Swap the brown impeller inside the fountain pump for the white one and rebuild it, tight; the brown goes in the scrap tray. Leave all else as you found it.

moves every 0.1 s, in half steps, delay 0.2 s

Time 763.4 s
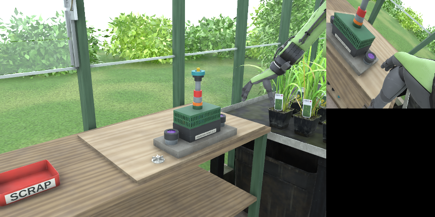C518 R598586520500600500416500554096t515488623i521606624m504606625r487607622e670486522

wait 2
Ri501500500r500489501
Ri502500500m501500500r500458494
Rm502500500r502437467
Rm502500500r503451448
Ri501500500r502480459
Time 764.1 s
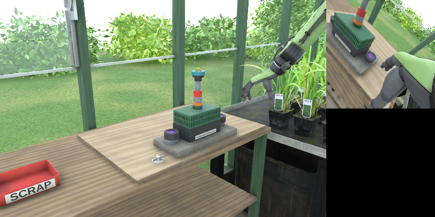C518 R598586520500600500416500554096t515488623i523605624m505606625r488560612e670486522

Rr501497481
Rr500499493
Rt500501500i500499500m500499500r500500495
R497494510503508505500t500509501i500488501m500491500r500501496
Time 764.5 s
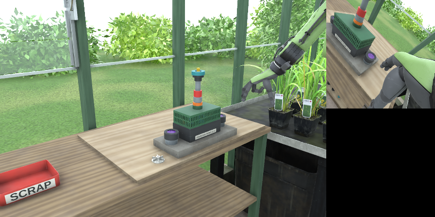C518 R598586520500600500416500554096t515488623i524605624m506606625r490539570e670486522

R494484523507518510500t500511501i500485501m500488500
R491476531510526515500t500514501i500487500m500488500
R490474535512530518500t500512500i500489500m500488500
R491476533510530517500t500512500i500489500m500488500
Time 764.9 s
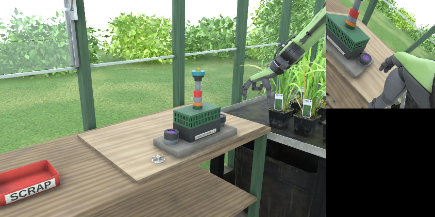C518 R597583524494600505423492563078t515500624i524590625m506594625r490540566e675490519

R490478528508530517500t500506500i500495500m500488500
R489478524506530516500t500505500i500496500m500495500
R488480520503532518500t500504500m500497500
R489480518501532517500t500504500
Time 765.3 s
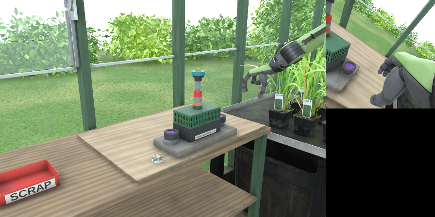C518 R594578531483598513440480578056t515510624i524581625m506581625r490540566e684503512

R486482513500530516500t500511499i500494499m500493498r500500499
R483484508498530516500t500501500i500499500m500499500r500499500
R481486503495530517500i500501500r500500501
R475486499493530517500r500500501
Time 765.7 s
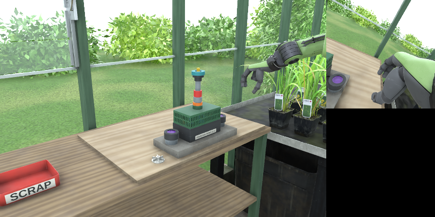C518 R592574534475595517462474589043t515518624i524576625m506577624r490540566e686520503

R471486494491528518500
R466486486488526520500
R462486481484526519500
R455484475483524518500
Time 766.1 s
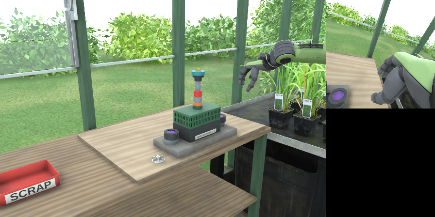C518 R586572532466592517485477596050t515514624i524579625m506579625r490540566e680539493

R448482469481520517500
R442480461478518519500
R436476453476514520500
R450480463481510516500
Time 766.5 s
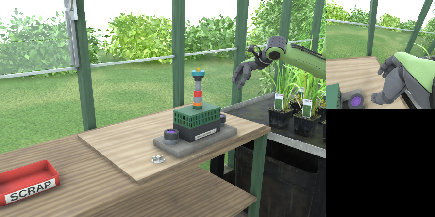C518 R575568526456589509503491600050t515514624i524579625m506579625r490540566e663556483

R476490483490504506500
hold
hold
hold
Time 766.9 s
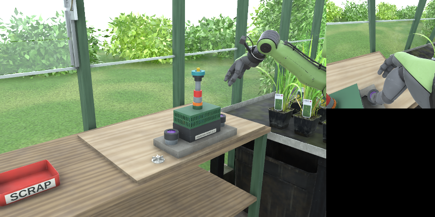C518 R568565521450587504507500600050t515514624i524579625m506579625r490540566e652562479

hold
R499500498 B499500506
B496500521
B492500539
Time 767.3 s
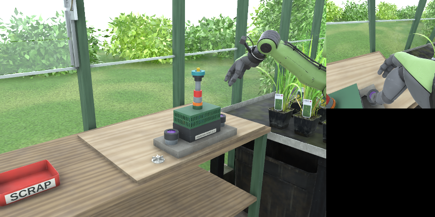C518 R567565520450587503507500600050t515514624i524579625m506579625r490540566e652562479

R499498498 B489500549
B490500546
B493500533
hold
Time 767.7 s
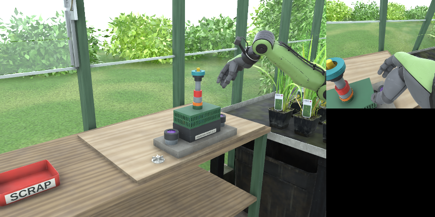C518 R556565510450587497495500600050t515514624i524579625m506579625r490540566e645562479

R501502504
hold
hold
hold
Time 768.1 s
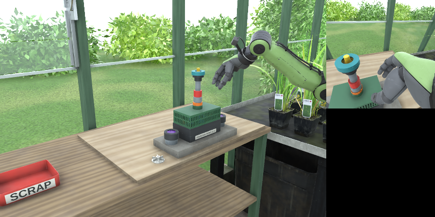C518 R554565508451587496492500600050t515514624i524579625m506579625r490540566e644562479

hold
hold
R492512500500496500500
R484522500500494500500
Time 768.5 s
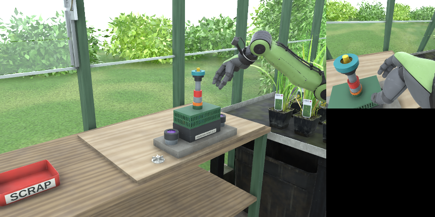C518 R554565508450587496492500600050t515514624i524579625m506579625r490540566e644562479

R488516499
R494504498500498500500
hold
hold
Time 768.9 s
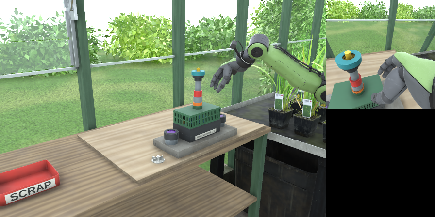C518 R552568508451587494489500599050t515514624i524579625m506579625r490540566e644563478

R484510506499498502500t500501500
R470516512500496500500t500507499i500497500m500497499r500500499
R475512510500496500500t500502500i500498500m500498500
Rt500508499i500496500m500496499r500500499
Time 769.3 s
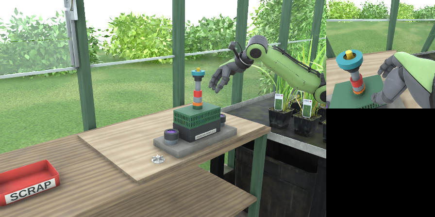C518 R549570509450587493488500599047t515516624i524578625m506578625r490540566e641564477

R500500500t500498500i500501500m500500501r500500501
Ri500501500m500501500r500500501
hold
hold
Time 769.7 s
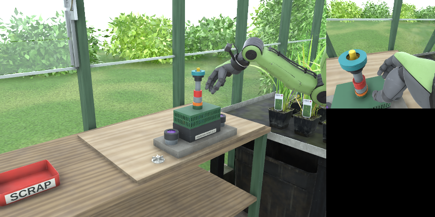C518 R548571510450587493487500599044t515518624i524577625m506577625r490540566e640564476

R486510498500496500500
R471518494500490500500
R461524491500488500500
R459524491500488500500
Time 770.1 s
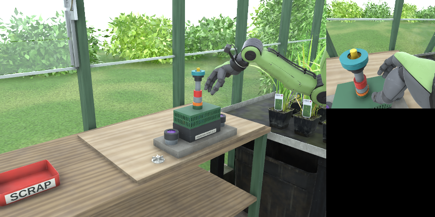C518 R545573509451587492484500599046t515517624i524577625m506577625r490540566e638565475

R463520492500490500500
R469514493500490500500t500504500i500496500m500496500
R475510493500492500500t500505500i500495500
R477508494500494500500i500495500m500496500
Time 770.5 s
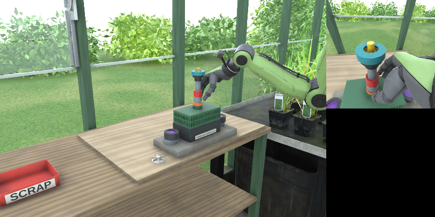C518 R537577507452587488476500597044t515517624i524576625m506576625r490540566e632567470

R485506496500496500500t500504500i500495500m500496500
Ri500496500m500496500
Rt500503500i500496500m500496500
Rt500503500i500496500m500496500
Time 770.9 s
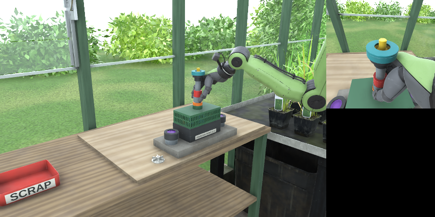C518 R534578506452587486473500596033t515523624i524570625m506571625r490540566e629567469

Rt500503500i500495500m500499500
Rt500506499i500497499m500497499r500500499
Rt502523493i498490497m500489496r500500497
Rt503531489i498486495m500485494
Rr500500497
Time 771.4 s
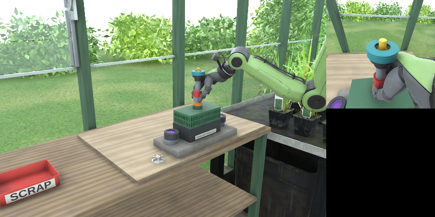C518 R534578506452587486473500596027t515525624i524566625m506568625r490540565e629567469

Rt503530489i498485495m499485494r500500497
Rt503532488i498485495m499484494r500500497
Rt504536485i497483494m499482493r500500497
Rt504540482i497481493m500480491r500501497
Rr500501497
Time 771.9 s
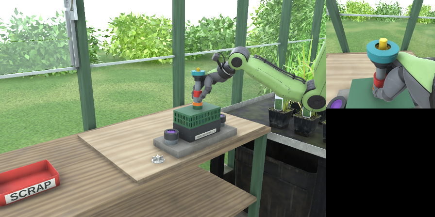C518 R534578506452587486473500596026t516526624i524565625m506568625r490540561e629567469

hold
Rr500501498
R500496500
R500490500
R500482500t504540481m498481492r500501499
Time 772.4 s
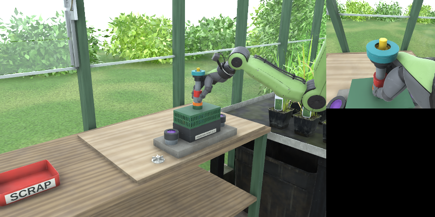C518 R534578506452587486473500596025t516526624i524565625m507568624r490542557e629567469

R500476500501502502500
R502472501
R502486499t503535485i497484494m499483493
Rt503534486
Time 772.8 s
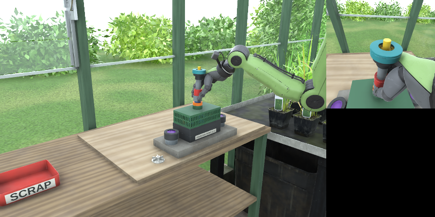C518 R534575506452587487474500596024t516527624i524565625m506568625r490543556e628567470

Rt502527490i498488496m500486495
hold
Rt501527490
hold
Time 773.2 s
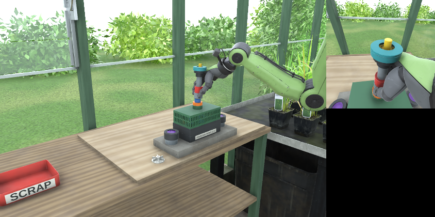C518 R534574507452587487474500597025t516527624i524565625m505568625r490543556e628567470

hold
R501498498
hold
hold
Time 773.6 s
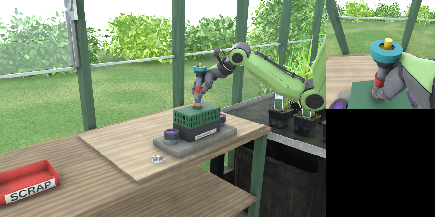C518 R534574506452587487474500596025t515527624i524565625m505568625r490543556e628567470

hold
R500486500t501525492i498489497m500487495
R498476499500502500500t501523493i498490497m501488496
R498480499t501522493m501489496
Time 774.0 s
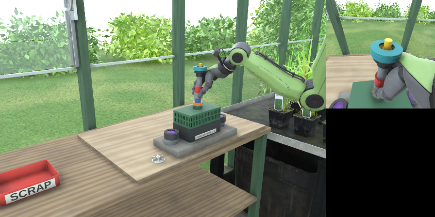C518 R534573506452587487474500597025t515527624i524565625m505568625r490543556e628567470

Rt502524492i499489497m500488496
Rt502527490i498488496m499486494
Rt503529490i498487496m499485494
R503498503500502500500t503528490
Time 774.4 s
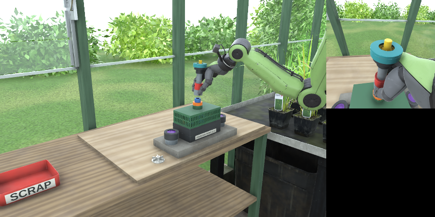C518 R534571506452587487475500597025t515526624i524565625m506568625r490543556e626566471

R512498524500510500500
R524500548501518498500
R537504575501526498500
R545510591501532498500
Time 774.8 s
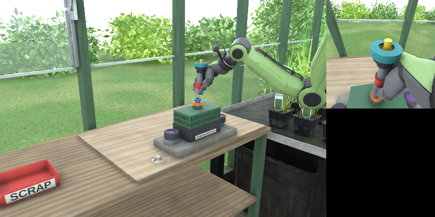C518 R536571511451587491481500598025t515526624i524565625m505568625r490543556e628565475

R546522596501534498500
R544534595501532498500
R543546591501526496500
R544554587501522496500
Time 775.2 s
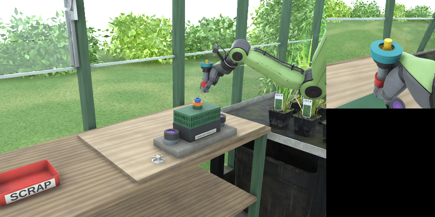C518 R545575531451587502504500600025t515526624i524565625m505568625r490543556e636559486

R543562583501518498500
R540566582501516498500
R538566581501514498500
R538564579501512498500
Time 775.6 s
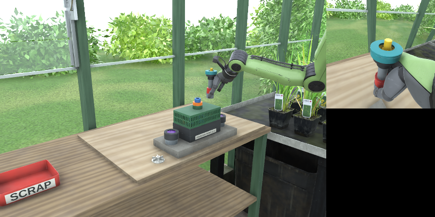C518 R554589549454588509518500598025t515526624i524565625m505568625r490543556e640556491

R540566580501512498500
R540566580500510500500
R540566580502508501500
R536562579501506498500
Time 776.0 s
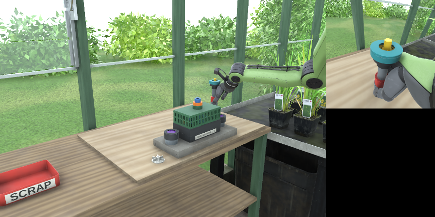C518 R562604566456589513527499596025t515526624i524565625m505568625r490543556e638554494

R531552567501506498500
R525540551
R515522527
R506504510
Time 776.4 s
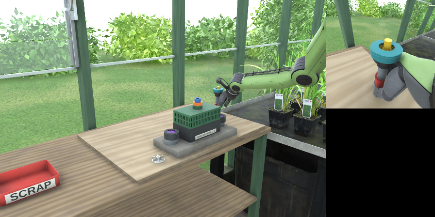C518 R568616580457589515530499595025t515526624i524565625m505568625r490543556e630551497

hold
hold
hold
hold
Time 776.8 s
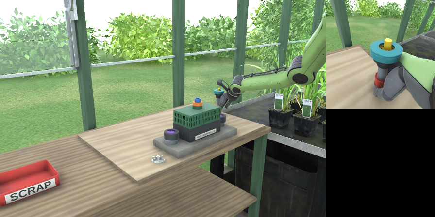C518 R569616581457589515530499595025t515526624i524565625m505568625r490543556e629551498

R500500500
R499500502
hold
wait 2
R500508500500496500500
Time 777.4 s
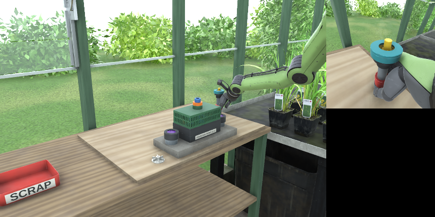C518 R569617582457589515530499595025t515526624i524565625m505568625r490543556e629551498

R500518500502494501500
R499516498
R500506500500498500500
R500500500
hold
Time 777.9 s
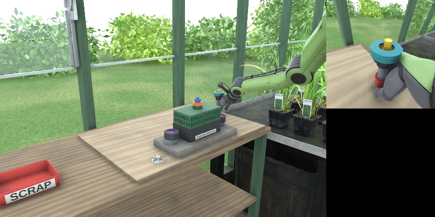C518 R569619582456589514528498596025t515526624i524565625m505568625r490543556e628551498

Rt502521493i498491497m501489496
Rt500507498i499497499m500496499
Rt500499500i500501500m500501500
Rt500498500i500502500m499502500
Rt500498500i500503500m500503500
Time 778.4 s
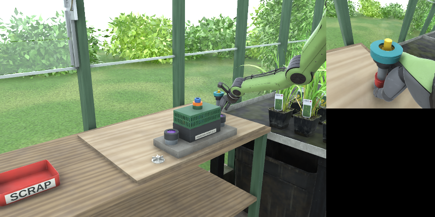C518 R569619582456589514527498596027t514525624i523566625m506568625r490543556e628551498

Rt500497500i500504500m500504500
Rt501494500i500507500m500507500r500498504
Rt501496500m501508500r500499505
Rr500500506
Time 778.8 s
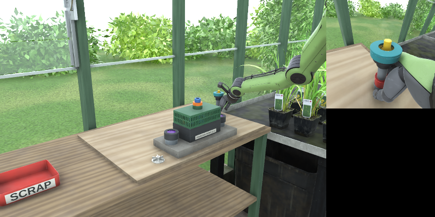C518 R569619582456589514527498596034t514522624i523570625m505572625r490543556e628551498

Rm501501500r500499506
Rm500497500
Rr500499503
hold
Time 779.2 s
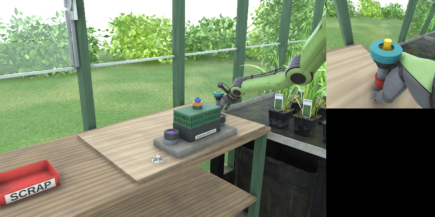C518 R569619582456589514527498596043t515518624i523575625m506578625r490541564e628551498

Rr500500501
hold
R504498499
R521490493500506500500
R539480488500512500500
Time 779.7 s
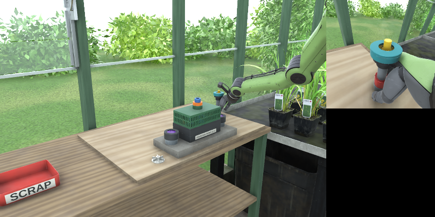C518 R569619582456589514527498596042t515518624i523575625m506576625r490540566e628551498

R548468484500516500500
R546460484500520500500t500498500i500502500m500501500
R528440489499526498500
R508422492497530495500
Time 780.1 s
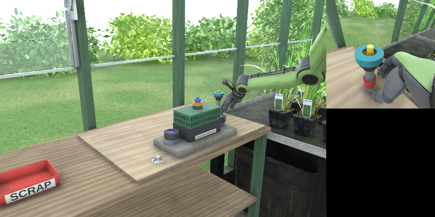C518 R578613579458589519538498592042t515518624i523575625m506576625r490540566e641551497

R491412489496532493500
R481408480494528490500
R470416460493514490500
R460428441491498487500
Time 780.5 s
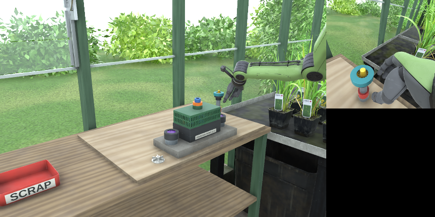C518 R578596577467591525557498582045t515517624i523577625m506577625r490540566e641548501

R453448431491482487500
R450468428493472490500
R451480430493466490500
R454486435494464490500
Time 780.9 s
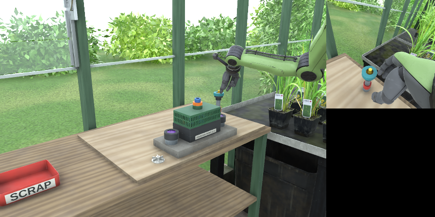C518 R570584563473595517549498587045t515517624i523577625m506577625r490540566e637549499

R456488440496464491500
R458490441496464491500
R460488441496464491500
R460488443498464491500
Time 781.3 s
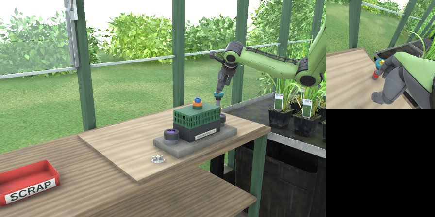C518 R562581550477597507524499597045t515517624i523577625m506577625r490540566e634553495

R461490446498464491500
R463490448498466491500
R464490449498466491500
R464490449500464492500
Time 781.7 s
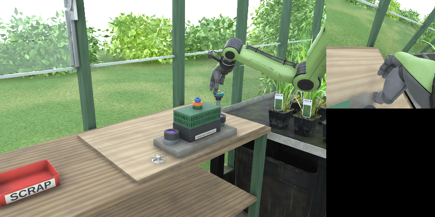C518 R554579538483598500498499600045t515517624i523577625m506577625r490540566e630557491

R464490449502464492500
R464490449502464494500
R466490449502464492500
R466490449502464492500
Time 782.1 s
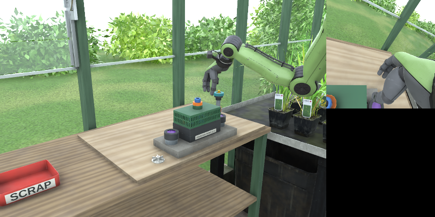C518 R547576527489599498472499596045t515517624i523577625m506577625r490540566e625560485

R466490449502464492500
R466490449502464492500
R468490450504464495500
R468490450504466495500
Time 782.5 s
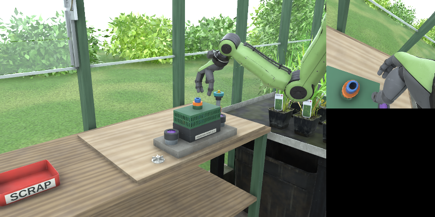C518 R541574517495600497448500585045t515517624i523577625m506577625r490540566e618562479

R470490452504466495500
R473492457504470495500
R482496474503482497500
R493498490
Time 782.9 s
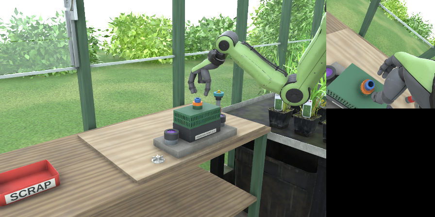C518 R535572507500600500429500570045t515517624i523577625m506577625r490540566e612564472

hold
R500500500500500500500
hold
R499502498
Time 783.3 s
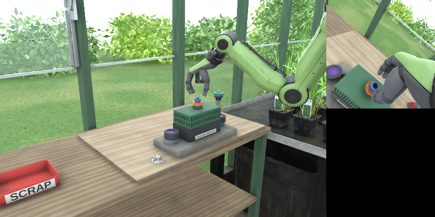C518 R534572506500600500427500568045t515517624i523577625m506577625r490540566e611564471

R501514498
R500526500500500500500
R502532501
R500532500500498500500
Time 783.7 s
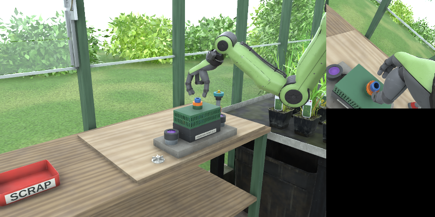C518 R534575506500600500426500568045t515517624i523577625m506577625r490540566e612564470

R500530500
R500526500t500504500i500497500m500497500
R500518500i500496500m500496500
R500510500t500504500i500496500m500496500
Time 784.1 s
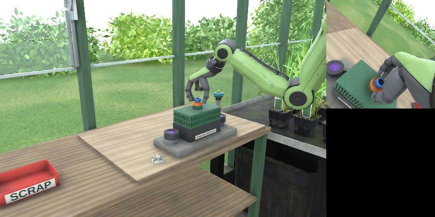C518 R534581506500600500426500567044t515517624i523576625m506576625r490540566e615565469

Rt500503500i500496500m500496500
Rt500503500i500496500m500496500
Rt500503500i500496500m500496500
Ri500501500m500501500
Rt500506499i500497499m500497499
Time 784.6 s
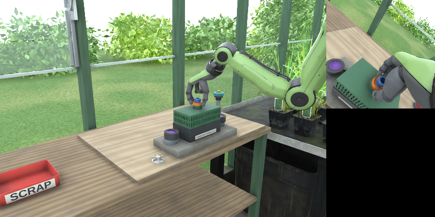C518 R534582506500600500426500567034t515522624i524571625m506571625r490540566e615566469

Rt502523494i499488497m500489496r500500498
Rt504537485i498480494m499481492r500500497
Rt504540483i497478493m499479491r500500497
Rt505540482i497478493m499479491r500500497
Rr500500497
Rr500500497
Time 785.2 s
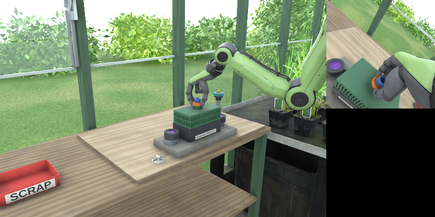C518 R534583506500600500426500567029t515525624i524569625m505569624r490540563e615566468

R500498500500500500500r500501497
hold
Rr500501497
hold
